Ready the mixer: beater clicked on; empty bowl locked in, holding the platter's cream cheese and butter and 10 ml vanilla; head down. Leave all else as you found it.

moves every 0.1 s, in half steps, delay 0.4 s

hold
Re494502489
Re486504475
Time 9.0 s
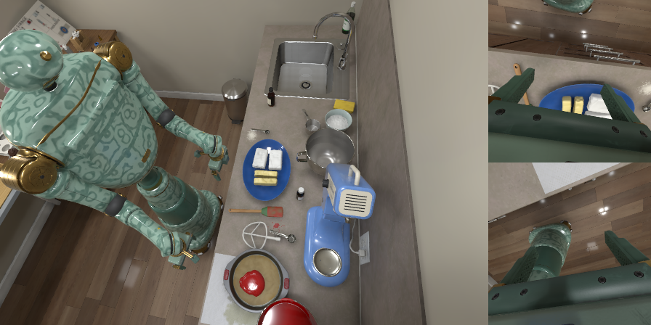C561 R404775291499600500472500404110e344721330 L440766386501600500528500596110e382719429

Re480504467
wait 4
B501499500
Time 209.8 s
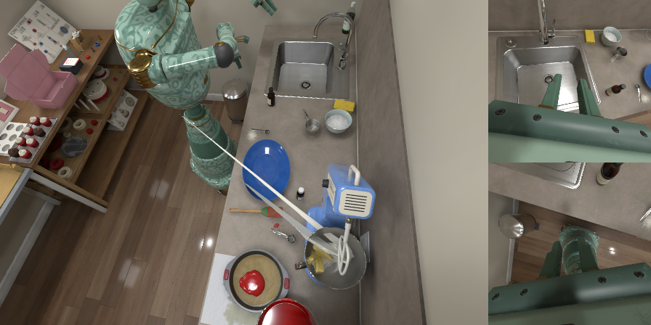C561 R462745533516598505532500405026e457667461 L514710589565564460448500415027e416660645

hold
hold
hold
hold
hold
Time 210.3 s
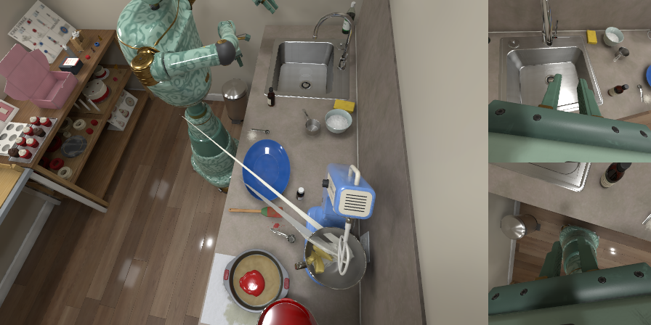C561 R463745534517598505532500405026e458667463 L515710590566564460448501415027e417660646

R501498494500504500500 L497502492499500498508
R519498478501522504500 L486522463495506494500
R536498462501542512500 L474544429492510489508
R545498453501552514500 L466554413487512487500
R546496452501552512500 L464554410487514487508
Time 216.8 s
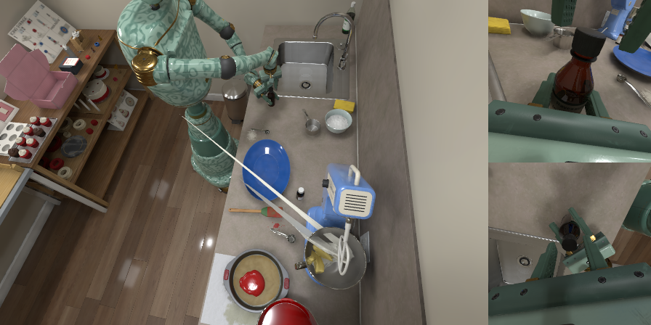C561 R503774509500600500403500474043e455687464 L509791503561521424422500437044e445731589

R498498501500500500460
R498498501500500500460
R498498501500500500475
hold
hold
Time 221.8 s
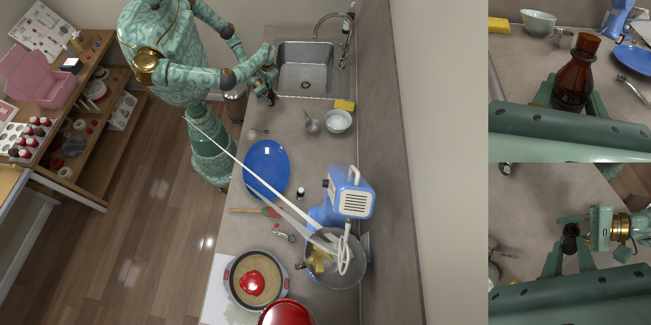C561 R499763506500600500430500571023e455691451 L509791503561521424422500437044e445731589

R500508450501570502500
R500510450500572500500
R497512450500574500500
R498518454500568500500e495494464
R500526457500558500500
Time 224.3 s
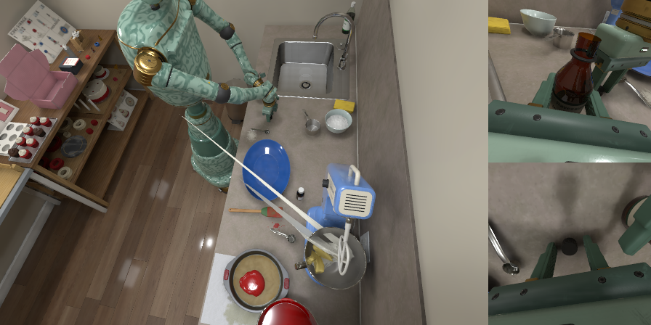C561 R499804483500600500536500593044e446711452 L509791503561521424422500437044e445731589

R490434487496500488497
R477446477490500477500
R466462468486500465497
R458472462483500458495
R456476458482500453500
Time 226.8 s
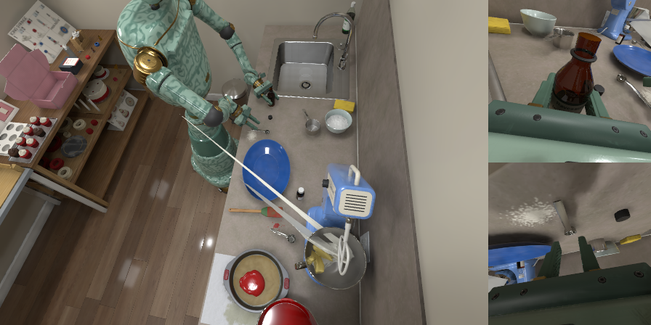C561 R482796461572564472536500593029e437713422 L509791503561521424422500437044e445731589

hold
R497504500500500500497
R497504500501500502497
hold
hold
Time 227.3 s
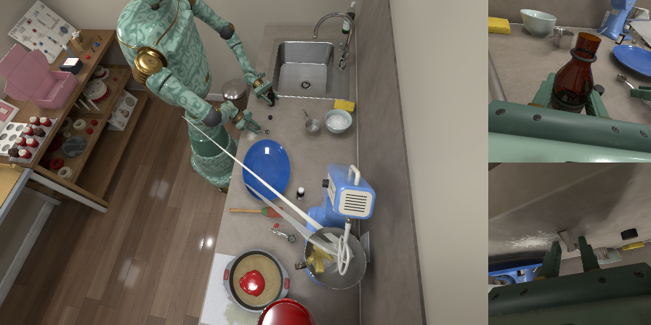C561 R482803461572564472536500593029e435717425 L509791503561521424422500437044e445731589

hold
R497504502501500502473
hold
hold
hold
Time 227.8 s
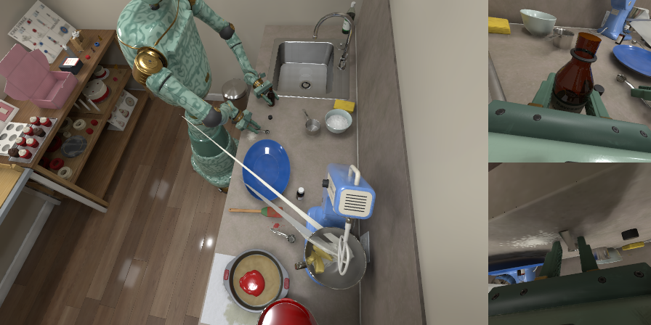C561 R482803460572564472536501593027e435717425 L509791503561521424422500437044e445731589

hold
hold
R501470502 L500470500
R501436502503498500500 L501438502
R506414498500494500500 L501420502500498500500
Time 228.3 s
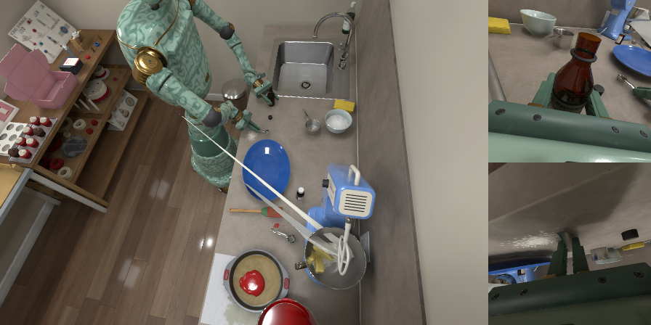C561 R481803461572564472536501593010e435717425 L509791503561521424422500437044e445731589

R508412497499488498500e516446455 L500416500500496500500
R514418495499482498500e517436457 L504416499499494498500
R518428494500478500500e514434459 L506422498499492498500
R524428492500474500500e504432449 L509422498499488498500
R527420489500468500500e492430440 L510414500500486500500
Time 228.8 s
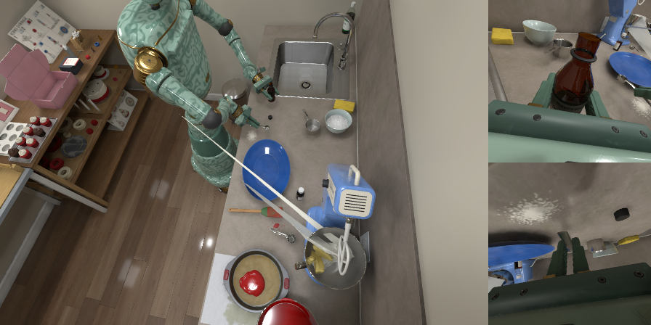C561 R483787461573564476532500595011e437709416 L509776503563522425423500436044e440731598

R527412489500462500500e481426436 L511406502500484500500
R528406491500460500500e473420435 L511402502500484500500
R528406491499462498500e468424441 L510402503500482500500
R530406490499462498500e463422445 L510400503500482500500
R524422492500466500500e467434460 L508416501500486500500
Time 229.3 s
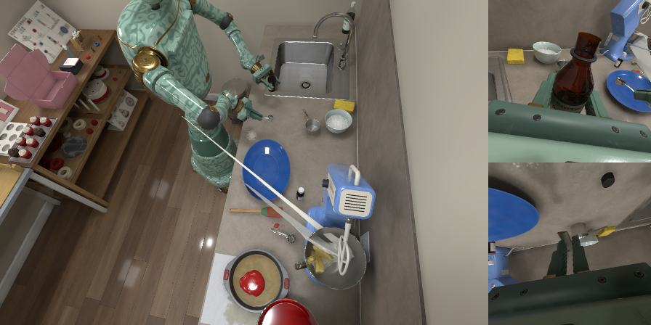C561 R489767458576564496506500600011e437690402 L512753503571520432431500428044e446723605

R512456496 L506452501500492500500
R503486500
R500500500500500500500 L500498500
hold
hold
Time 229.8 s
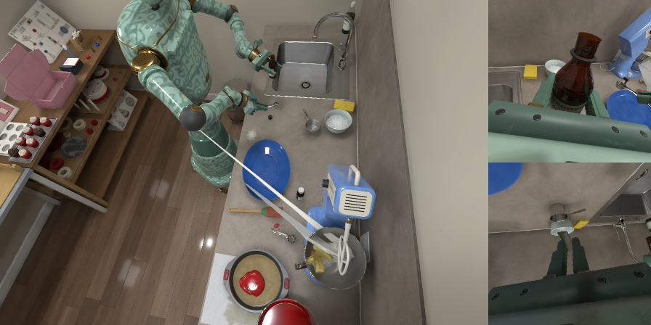C561 R495746456575564518477500597011e429673390 L514732504579521442441500420044e453717605

hold
hold
hold
hold
B500499500
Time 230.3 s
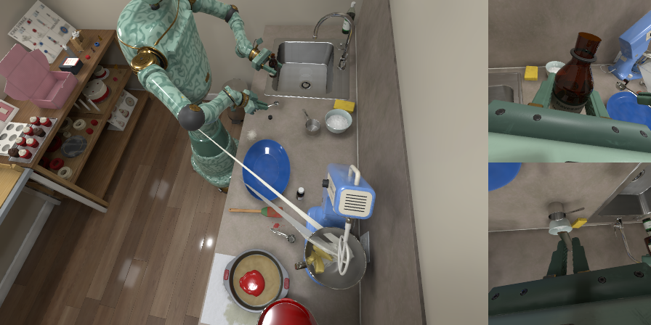C561 R495747456575564518477500597011e429673390 L514732503579521442441500419044e453717605

B499495500
R499500498 B497489500
B496482500
B495475500
B494469500
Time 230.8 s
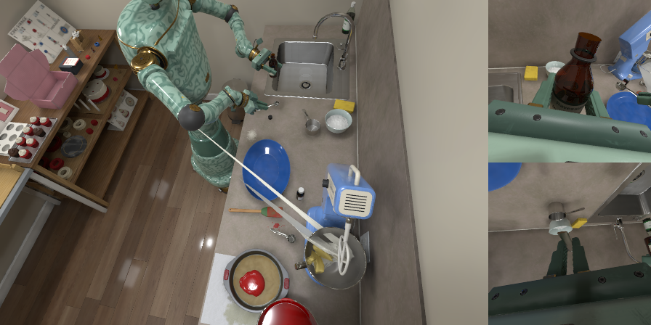C561 R495747456574564518477500597011e429673390 L514732503579521442441500419044e452717604

B492465500
B491460499
B490457499
B490454500
B490453500
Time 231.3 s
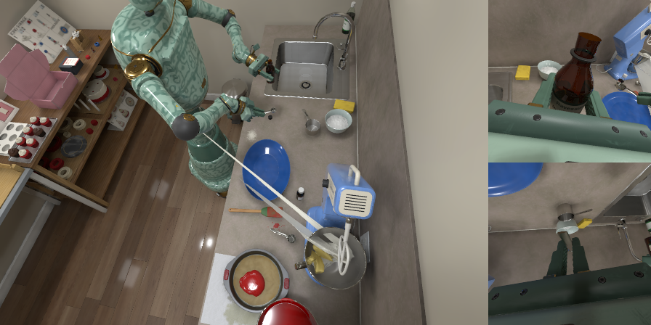C561 R490747443574564518477500597011e423673377 L508732490579521442441500419044e447717592

B490452500
B490452499
B490453500
B490456500
B491460500
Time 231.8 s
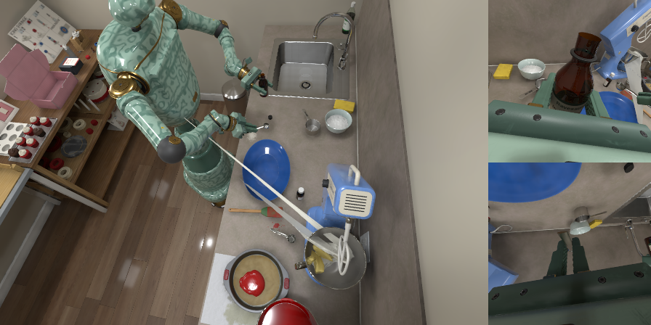C561 R480747420575564518477500597011e413673354 L498732467579521442441500420044e437717569

B492464499
B493469499
B494474500
B496481500
B497487500
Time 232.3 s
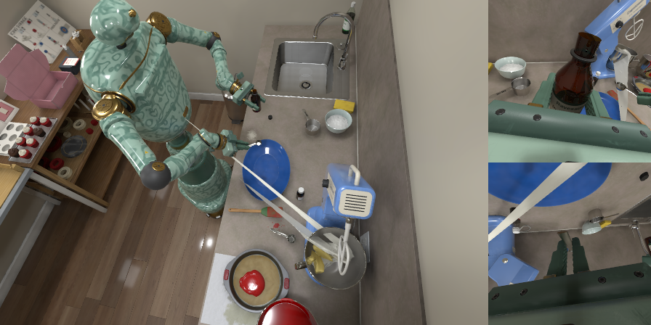C561 R470747398575564518477500597011e404673333 L489732445579521442441500420044e428717547

hold
B500496500
B502492500
B504485500
B506479500
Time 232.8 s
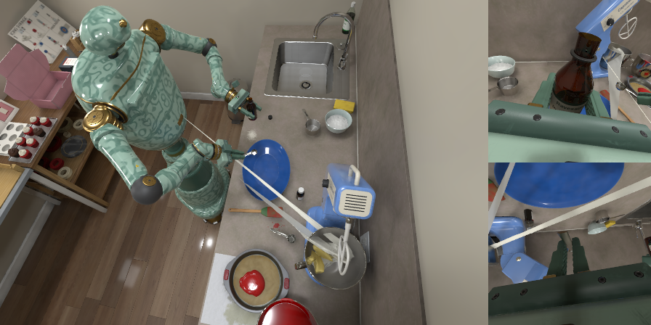C561 R466747389575564518477500597011e400673324 L485732437579521442441500420044e424717539

B507472500
B509466500
B510460501
R499500498 B511455501
B512450501
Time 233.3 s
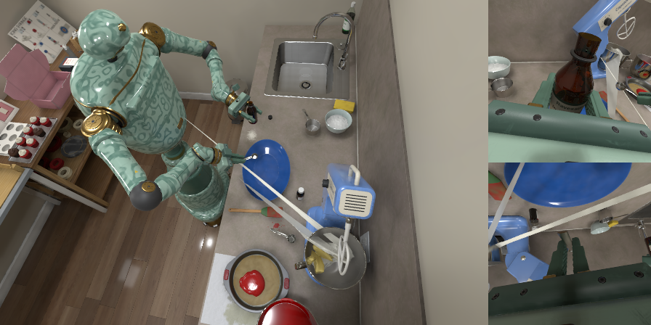C561 R467747381575564518477500597011e401673315 L486732428579521442440500420044e425717530

B514446500
B515442500
B515439500
B516437501
B516436501
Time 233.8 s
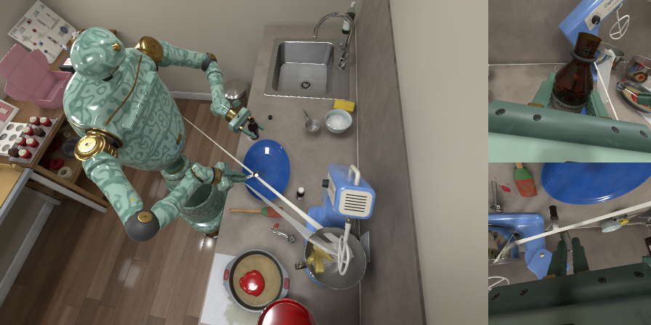C561 R468747356575564518477500597011e402673290 L487732403579521442441500420044e426717505

B516435500
B516434500
B517434500
B516436501
B516439501
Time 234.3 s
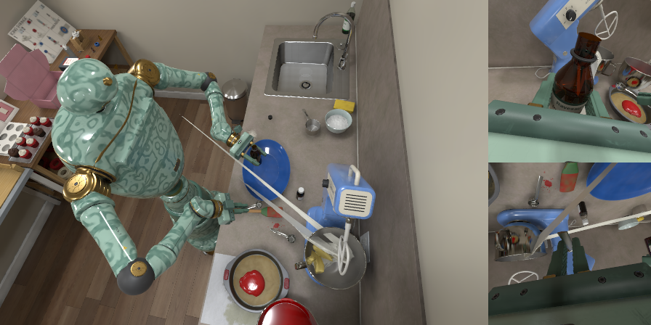C561 R470747321575564518477500597011e404673256 L489732369579521442441500419044e428717470

B515441500
B514444500
B513448500
B512452501
B511457500
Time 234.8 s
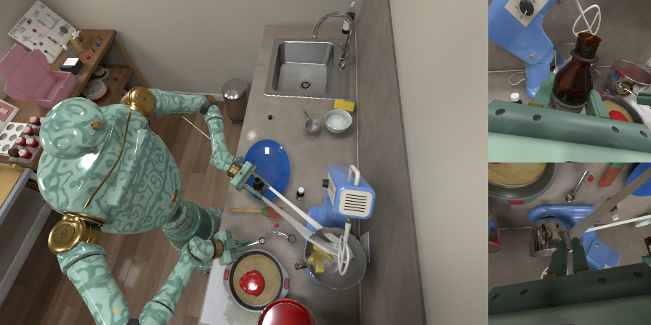C561 R472747287574564518477500597011e406673221 L491732334579521442441500419044e429717436

B509463500
B508469500
B506476501
B504482500
B503489500
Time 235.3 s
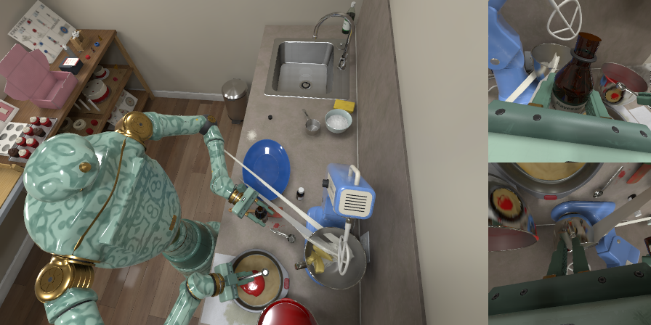C561 R474747262574564518476500597011e408673196 L492732309579521442441500419044e431717411

hold
hold
hold
hold
hold
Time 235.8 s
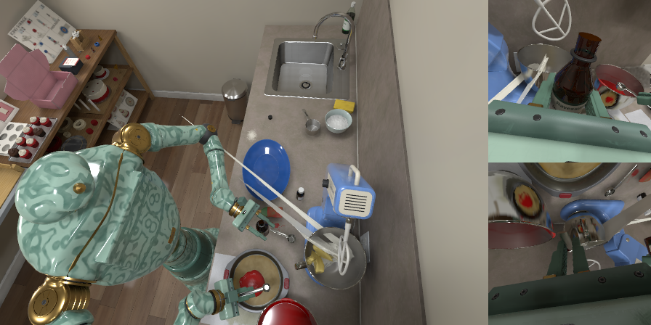C561 R474747253574564518476500597011e408673188 L493732300579521442441500419044e431717402

hold
hold
hold
R527494532500492500500 L540510510512500499500
R557490562500486500500 L582520518523500497500
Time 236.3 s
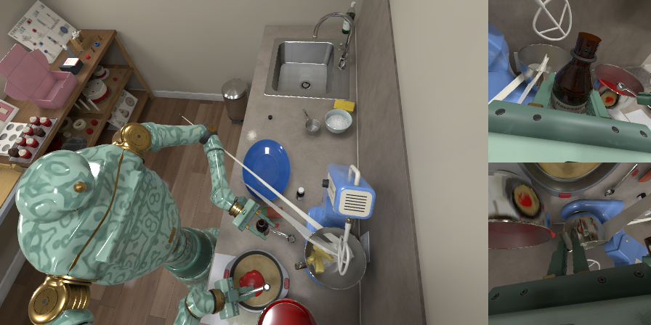C561 R474747254574564518476500597011e408673188 L493732301579521442441500419044e431717403

R574490577500482500500 L605526525529500498500
R573492575500482500500 L602526528529500498500
R565488569500484500500 L584520521526502498500
R559488558500486500500 L565514513524502499500
R561490544500488500500 L556514508526500498500
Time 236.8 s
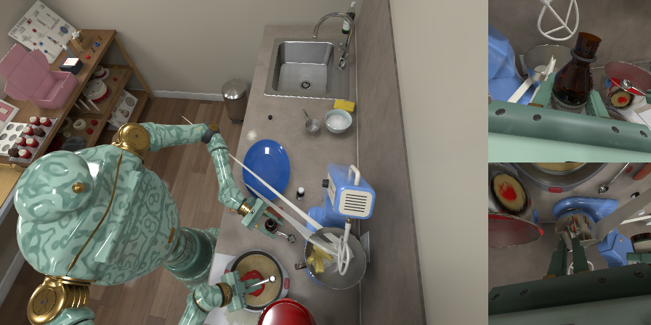C561 R484746264573564524468500595011e417671196 L507736304579527445441512420044e437711401

R567494529499490498500 L555514503530500497500
R572496515499494498500 L552512496533500497500
R574496501500496500500 L548508491535500496500
R572496493 L545506486539500495500
R570496487 L541506481544498494500
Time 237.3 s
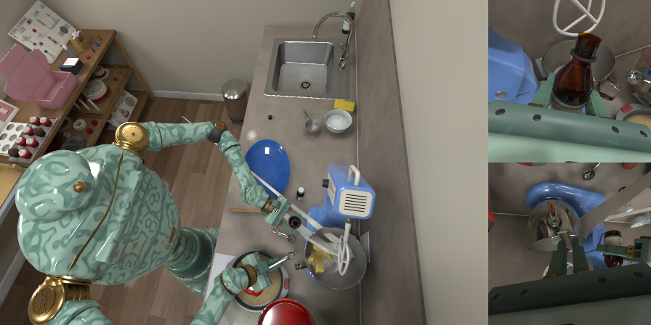C561 R502744278569564533457500590011e428667212 L525741307580537452441532426044e447702394

R568498483 L534504479544498494500
R563498484 L529502478542500496500
R541496491 L527502479538500496500
L527502479538500496500
L524500479538500496500
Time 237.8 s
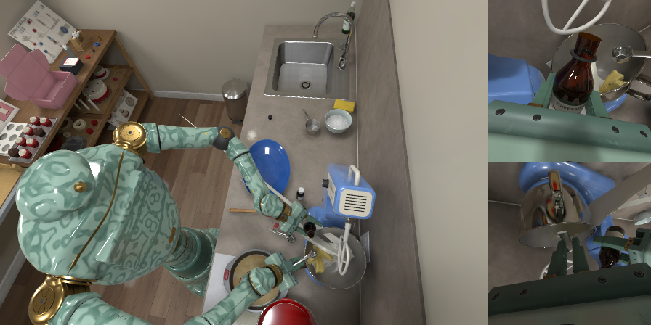C561 R521744276568565535455500589011e434665227 L537743303582548468443558442044e455693377

R496500498 L523498480535500496500
L513498487520500497500
hold
hold
L497498502500500500500
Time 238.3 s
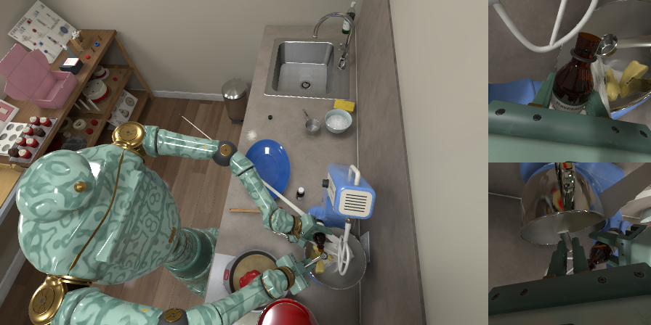C561 R527743275568564534455500590011e436664233 L545744297583553486445576466044e457689358

hold
hold
R499498498 L498498497
hold
L497498500
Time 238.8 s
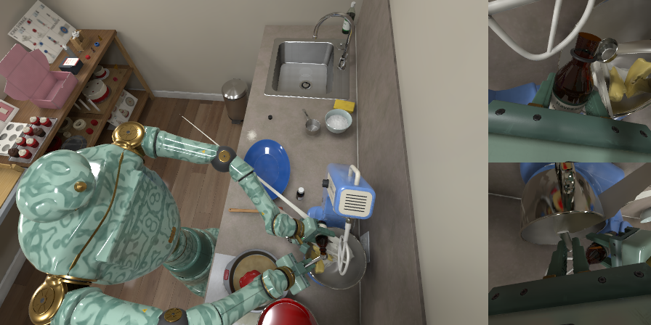C561 R527744275568564534455500590011e436664233 L546744297584553487446578468044e456689356

R497498500
hold
hold
L503500508512500499500
L509502516523500497500
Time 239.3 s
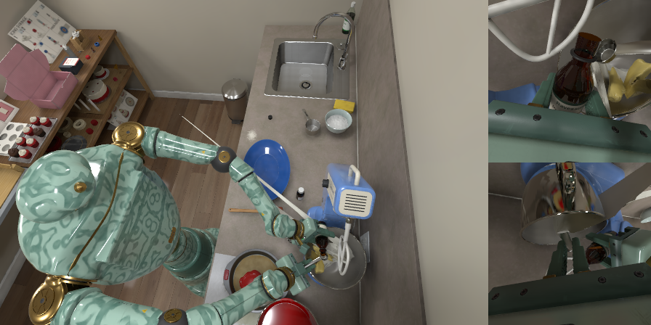C561 R527743275568565534455500590011e436664233 L545744297584553487446578468044e456689355

L511502514526498495500
L508502511523498497500
L504498509522500499500
L500494507519500498500
R498498501 L498492504518500497500
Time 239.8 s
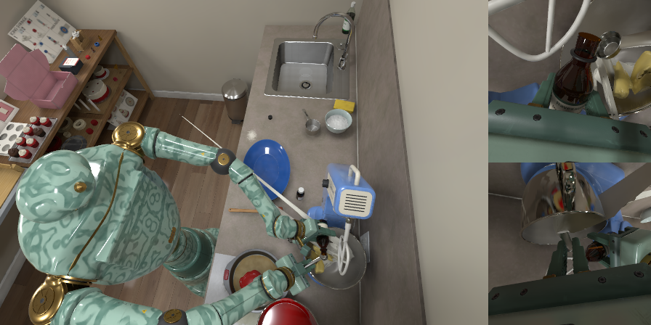C561 R527743275568565534455500590011e436664233 L547745299585553494447582478044e456689352

L498492501516500498500
hold
hold
hold
hold
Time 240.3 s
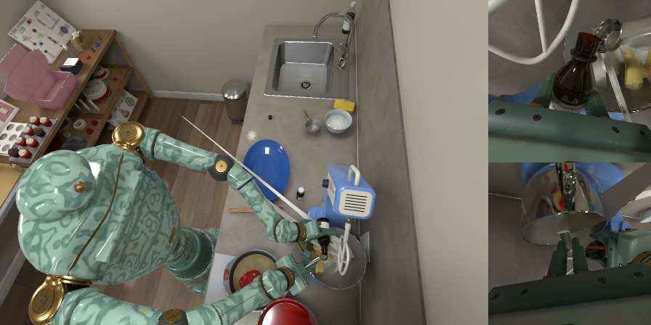C561 R527743275568565534455500590011e436664233 L548745300586552503449586493044e454689347

hold
L498498501
hold
L500500503
hold
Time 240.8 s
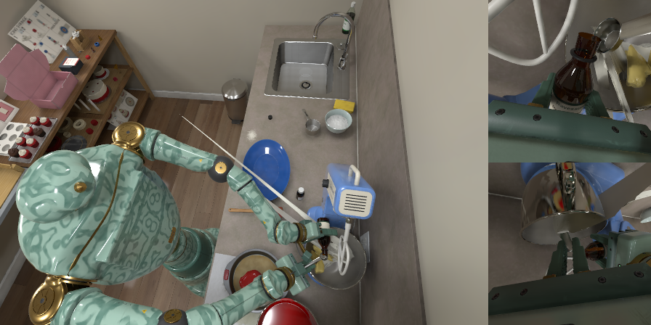C561 R527743275568564534455500590011e436664233 L548744300586552504449586494044e454689346

hold
L497496500
hold
hold
hold
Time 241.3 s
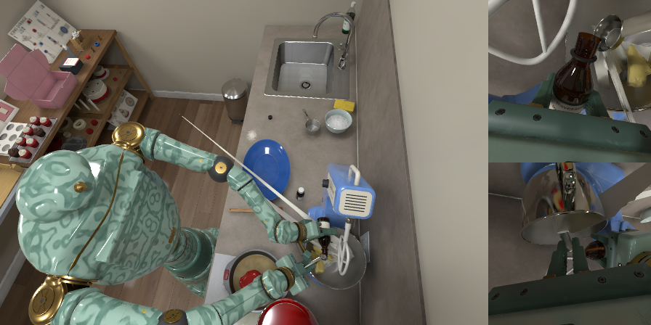C561 R527743275568565534455500590011e436664233 L548745301586552504449586493044e454689346

hold
L498498501502500499500
hold
hold
hold
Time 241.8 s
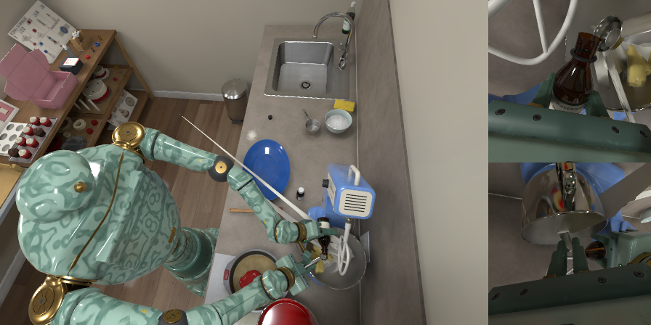C561 R527743275568564534455500590011e436664233 L548744301586552504449586493044e454689347

L497496500503500500500
hold
hold
hold
L498498501502500499500
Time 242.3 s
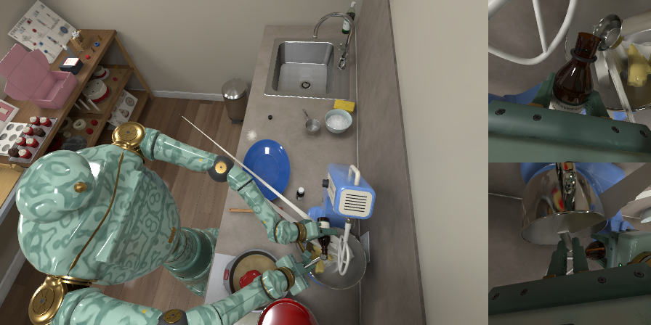C561 R527743275568564534455500590011e436664233 L548744301586551505449586495044e454689347

hold
hold
hold
L500496500503500500500
hold
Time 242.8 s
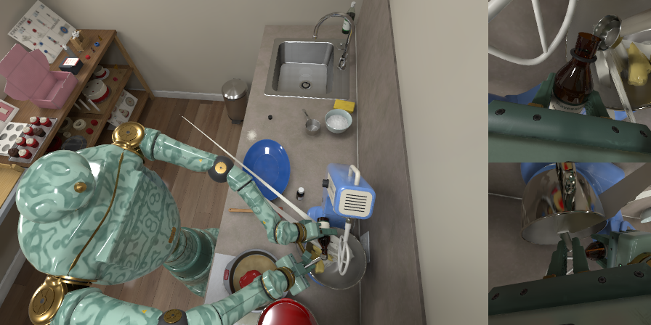C561 R527743275568564534455500590011e436664233 L548744301586551505449586496044e454689346

hold
hold
hold
hold
hold
